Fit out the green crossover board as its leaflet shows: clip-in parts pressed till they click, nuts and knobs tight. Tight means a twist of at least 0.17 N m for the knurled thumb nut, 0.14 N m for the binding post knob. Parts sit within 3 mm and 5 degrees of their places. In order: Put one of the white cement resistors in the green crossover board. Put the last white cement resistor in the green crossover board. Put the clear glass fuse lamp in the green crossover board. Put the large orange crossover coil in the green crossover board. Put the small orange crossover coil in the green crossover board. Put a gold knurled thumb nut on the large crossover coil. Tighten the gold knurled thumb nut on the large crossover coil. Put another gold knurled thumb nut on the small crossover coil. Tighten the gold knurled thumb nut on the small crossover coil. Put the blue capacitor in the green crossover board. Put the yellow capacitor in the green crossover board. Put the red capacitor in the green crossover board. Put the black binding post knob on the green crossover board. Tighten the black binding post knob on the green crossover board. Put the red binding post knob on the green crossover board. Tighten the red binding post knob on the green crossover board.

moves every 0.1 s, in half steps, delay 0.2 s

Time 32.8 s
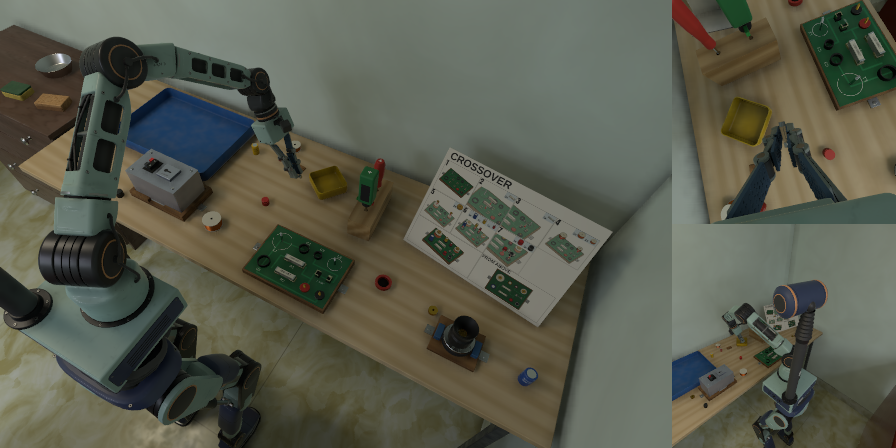C553 R470723459534592479444501417010e394611422

R522504394497498500500
R525508395498498501500
R526512396500496503500
R529514397501496504500
R533516399504498505500
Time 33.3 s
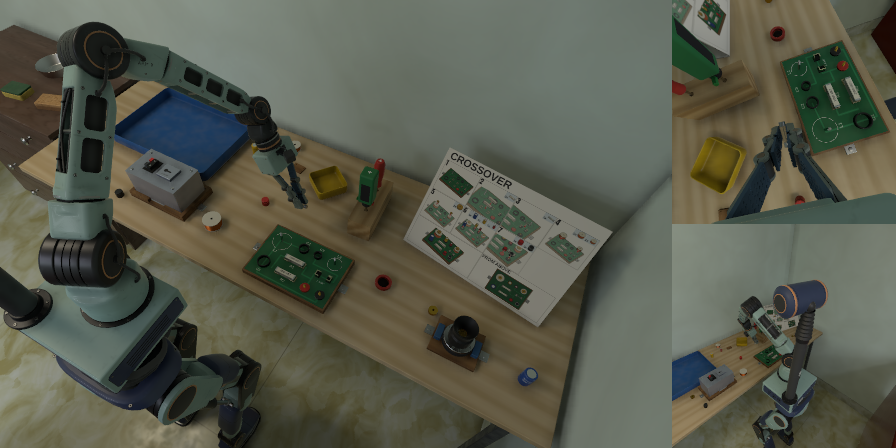C553 R476724430535591478447500415010e397600413

R533518399503498508500
R536518399505498509500
R537520401506496511500
R536524409506496511500
R532526420506498511500
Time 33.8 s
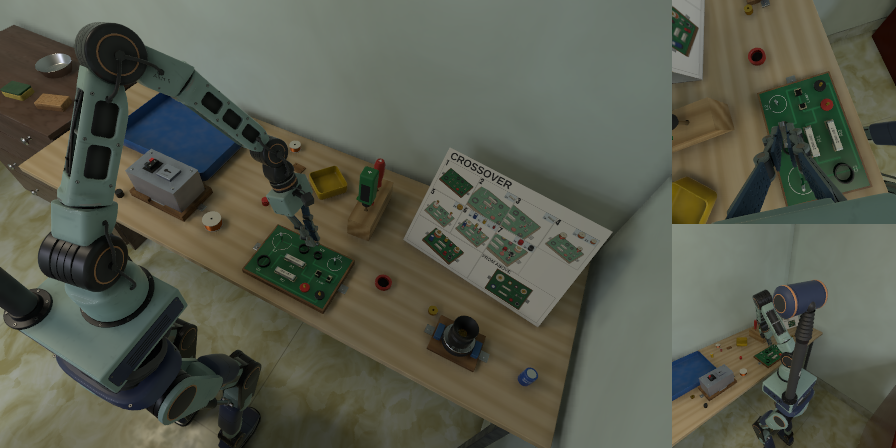C553 R485729405530594482449500414010e409595404

R522530443505498506500
R514530466502500503500
R505518486
R502506496500500500500
hold
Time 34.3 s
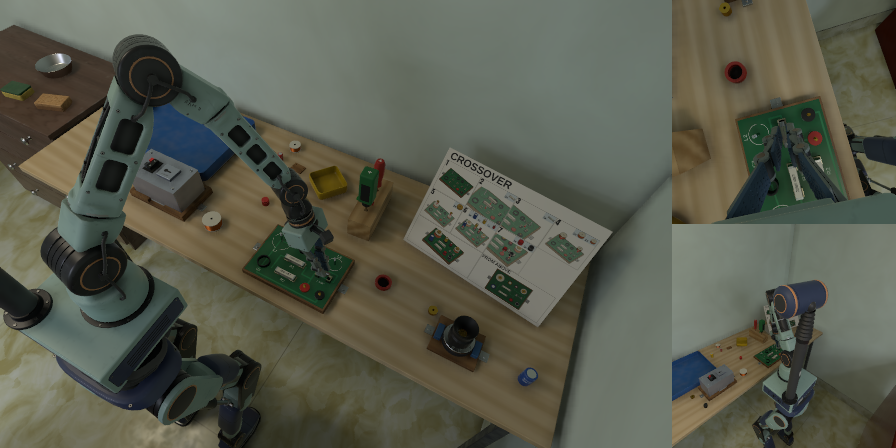C553 R492736389524596486450500413010e427596392

hold
R501508504
R502514506500500497500
R502514503
R500510500
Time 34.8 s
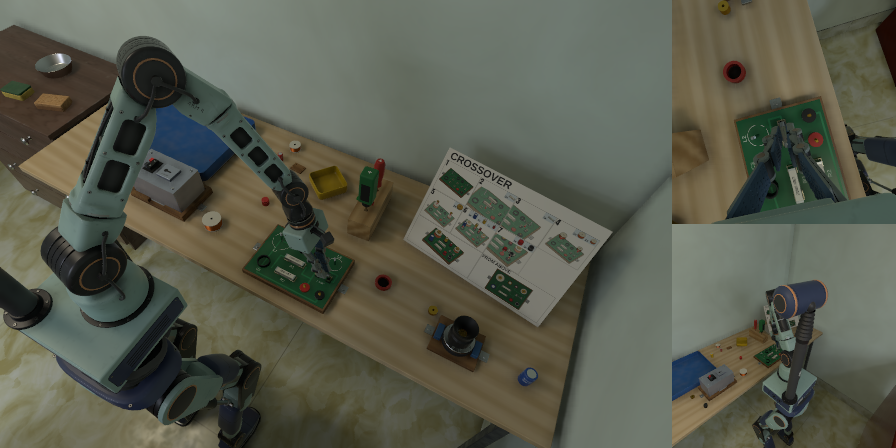C553 R492738389525596487451501413010e428597393

R500510500
R500510500
hold
hold
hold
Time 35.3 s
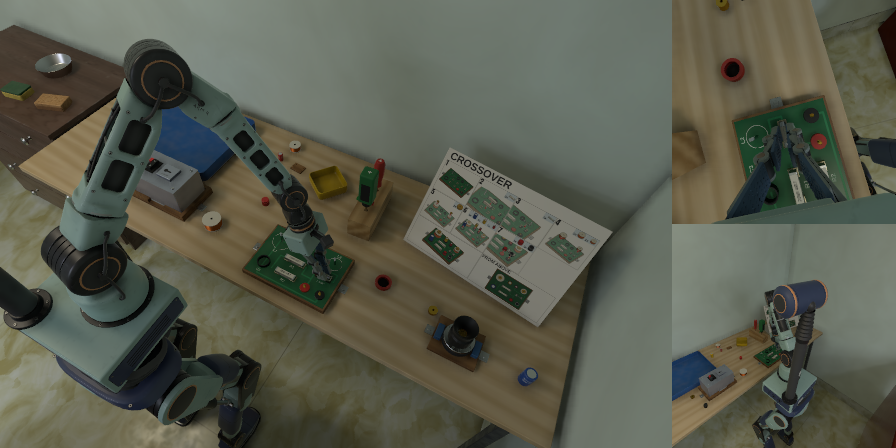C553 R492740389525596487451501413010e429598394

R500504500
R500510500500500503500
R500514500
R500516500
R500514500
R500516500
hold
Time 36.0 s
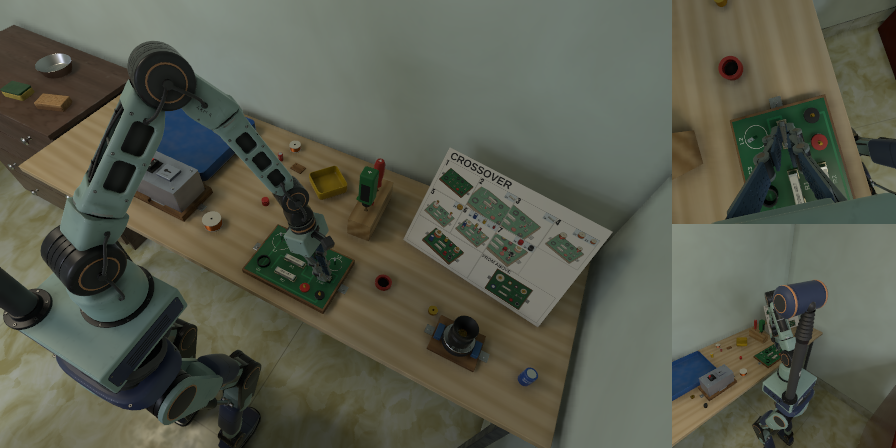C553 R492742389525596487451501413010e431599395

hold
R500512500
R500506500
R500502500
R500500500
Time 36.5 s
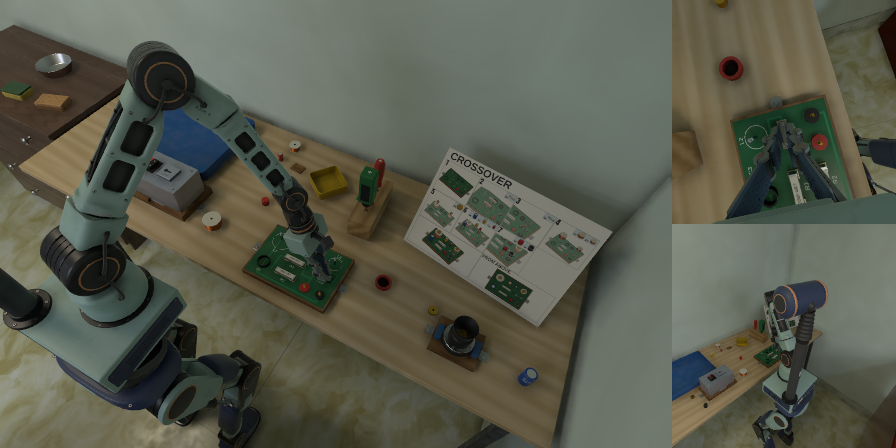C553 R492742389525596486451500413010e430599395

R500498500
hold
hold
R500498500500500500510
R500498500500500500509
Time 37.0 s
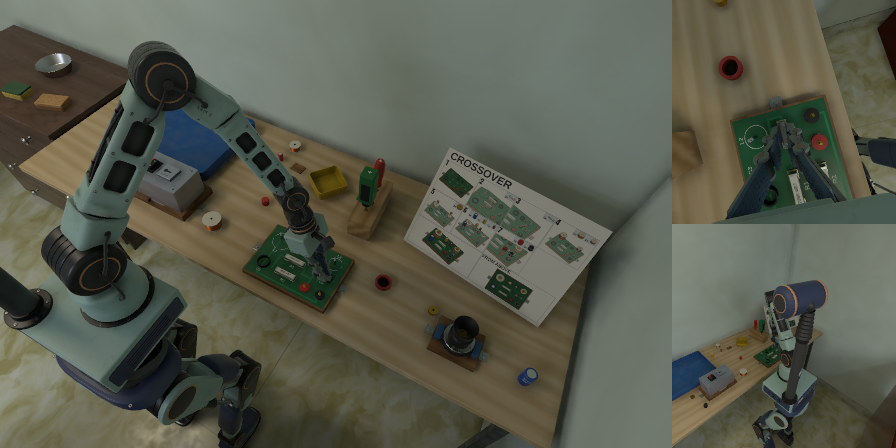C553 R492742389524596487451500413010e431599395

R500500500
hold
R495490504500498500500
R489468509499496498500
R470456523497488492540
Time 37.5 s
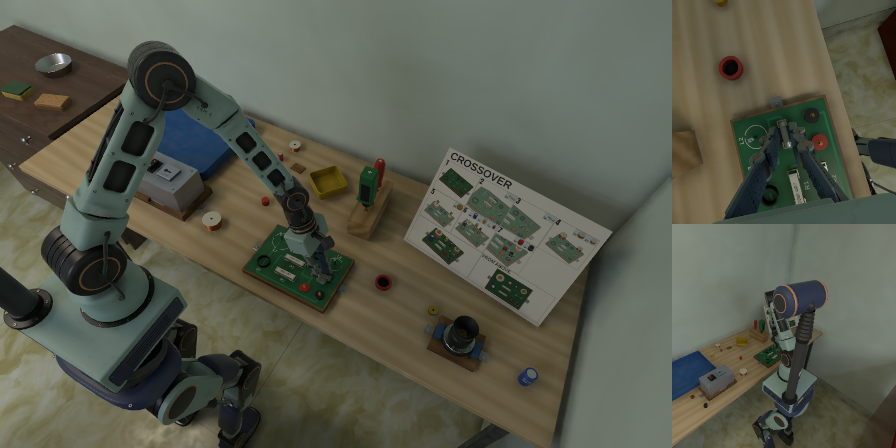C553 R492741389524596487451500413019e430598394

R446458544494478489540
R430462557493472488540
R423466564495470486540
R419472565497470490540
R416480565497470492500
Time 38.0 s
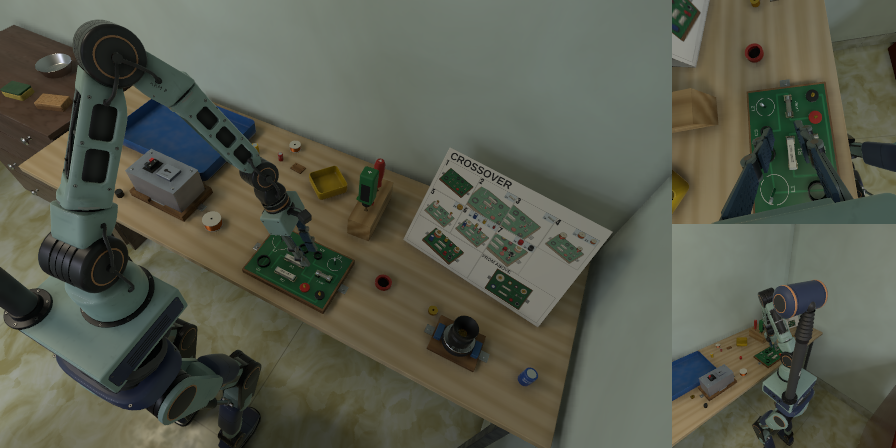C553 R477729401536593490471501404051e405591399

R414492562496470495500
R411504558499472498500
R406512552500470503500
R403514547500470507500
R403512545500470513500
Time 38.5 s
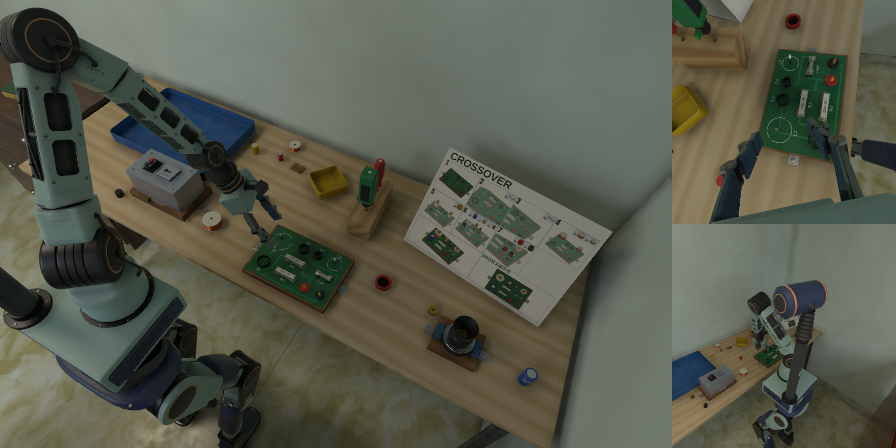C553 R452728417541591500499500400078e381589400

R402510543499470516500
R401512541496470518500
R401512541496470521500
R403514542494472522500
R411516538493474523500e546496497
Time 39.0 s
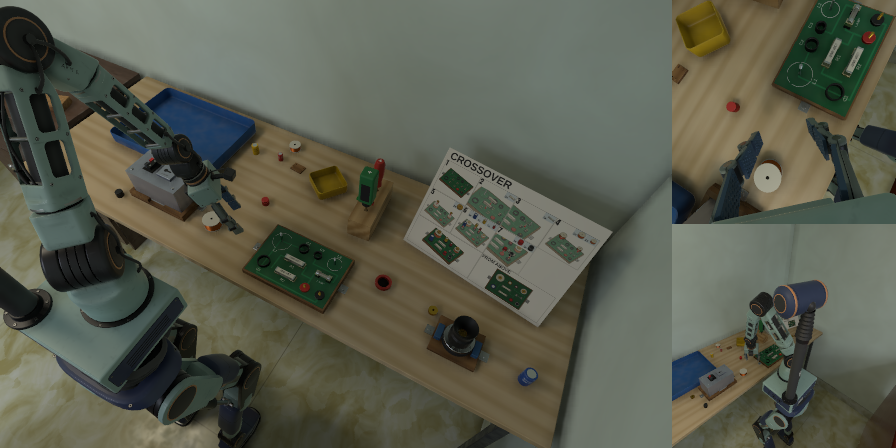C553 R424731428527596507528499404078e378586395

R427518533495478519500
R451522525498488514500
R470520513499494508500
hold
hold
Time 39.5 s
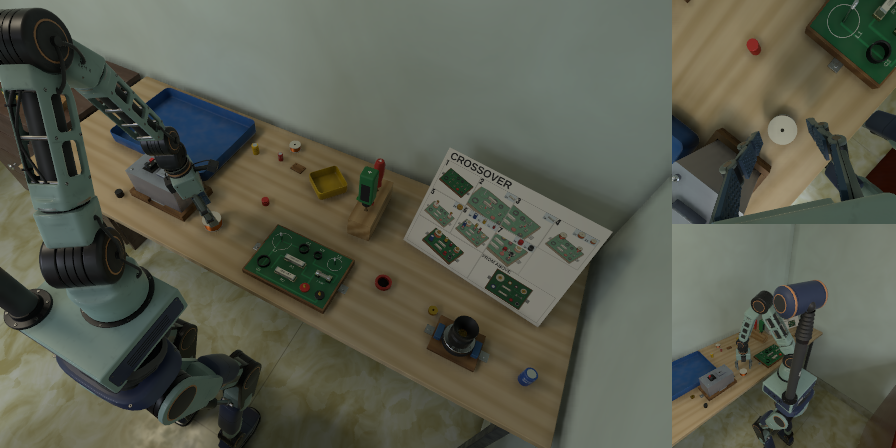C553 R407736435514599506543500410078e384587398

hold
hold
R500516500
R501530502
R502538503
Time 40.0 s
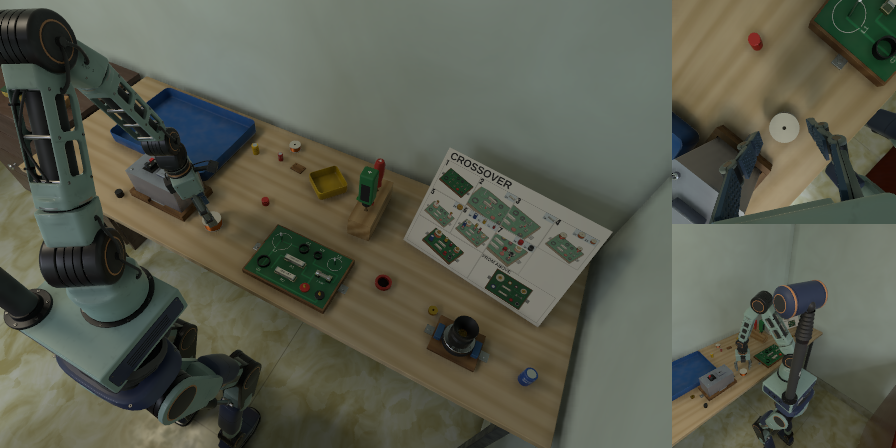C553 R407738435513599506543500410078e385588399

R503540500
R502534499
R501522502
R500510500
R500502500
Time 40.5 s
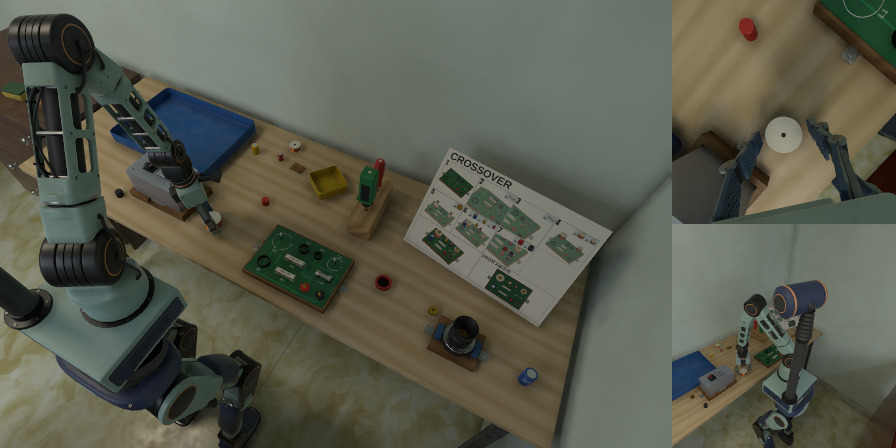C553 R407747436513599506543500410078e386594407

hold
R500500500500500500460
R500500500500500500460
R500500500500500500460
R500500500500500500460
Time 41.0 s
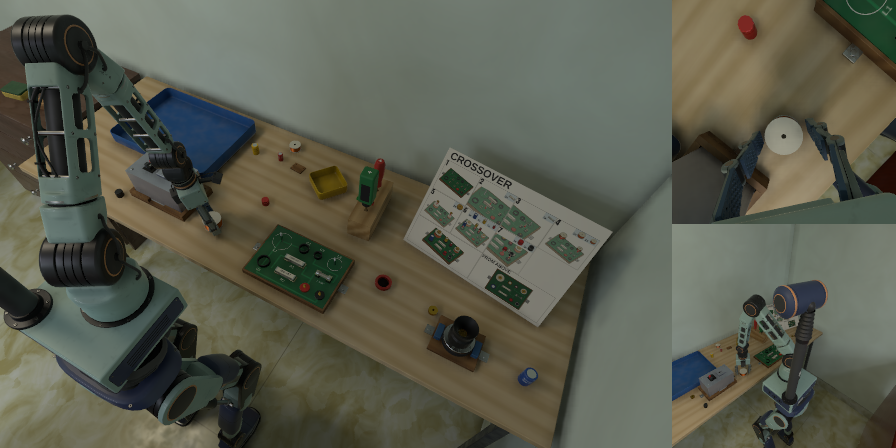C553 R407747436513599506543500410064e386594408

R500500500500500500460
R500500500500500500490
R500498500500500500490
R500484500500500500490
R500466500
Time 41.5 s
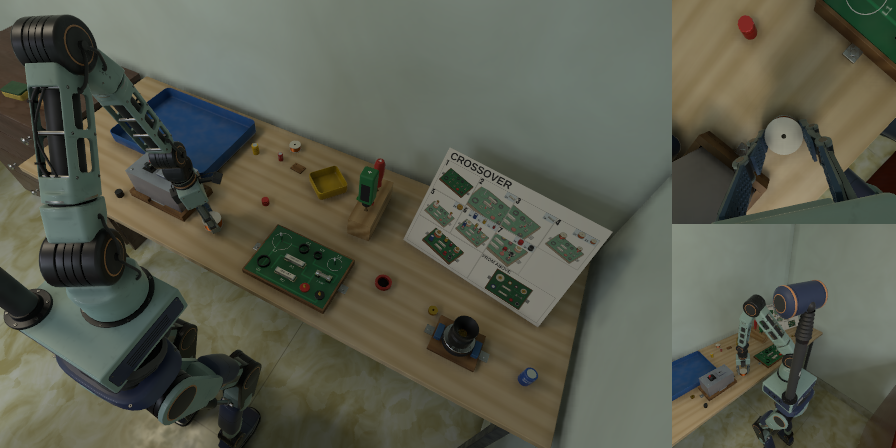C553 R407747436513599506543500410054e386594408

R500452500
R500450500
R500468500
hold
hold
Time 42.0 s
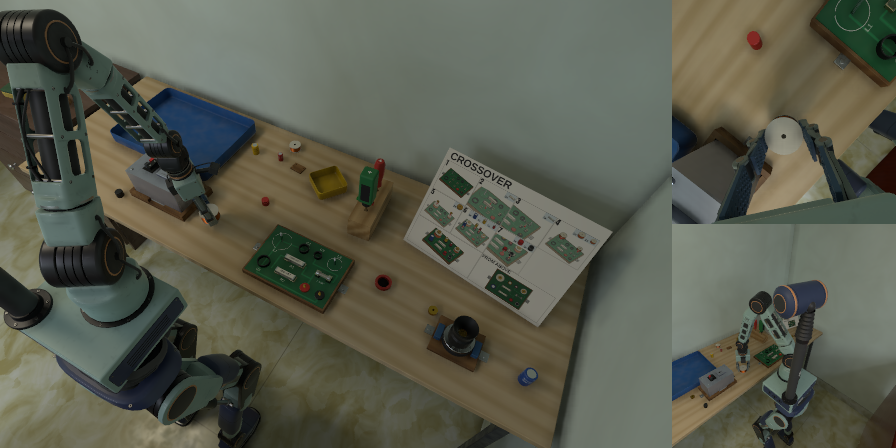C553 R407737436513599506543500410054e385588398

R500498500
R503496498
R521492494500498500500
R540486489500494500500
R561480481500490500500
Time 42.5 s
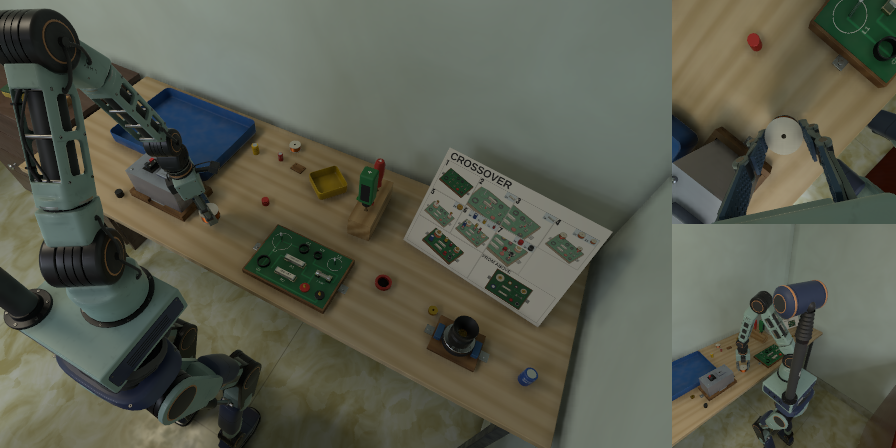C553 R409737435513599506544500410054e386587398

R576476474500490500500
R585476472500490500500
R591474470500488500500
R590474469500488500500
R591474468499488498500
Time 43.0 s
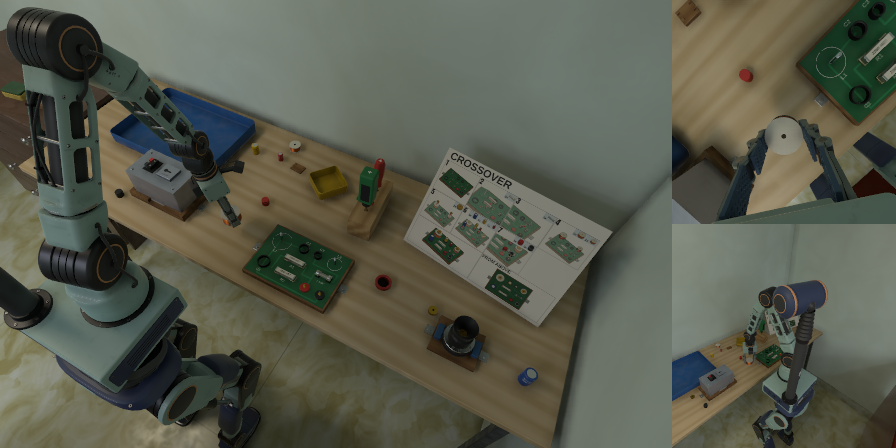C553 R427732430512599508552501414054e398584391

R590476469499488498500
R591478470500488500500
R584486471500488500500
R574494475499490498500
R551508484500494497500
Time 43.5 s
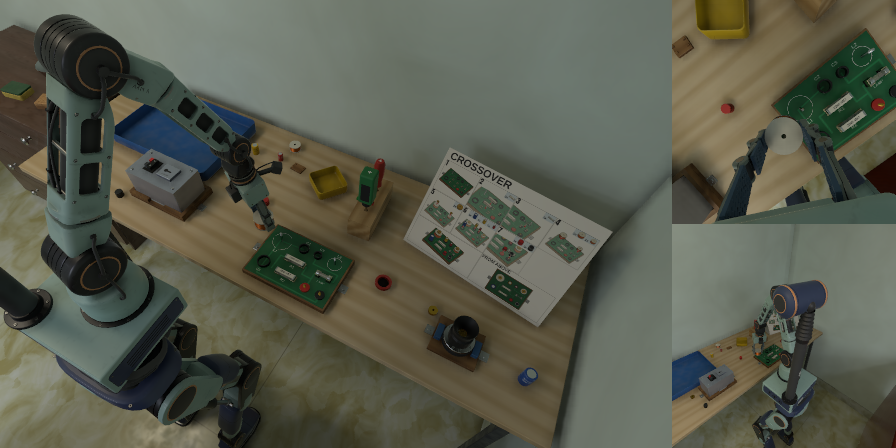C553 R455726421510599509562501422054e415583379

R528520491
R510516497
hold
hold
R499496498500498500500
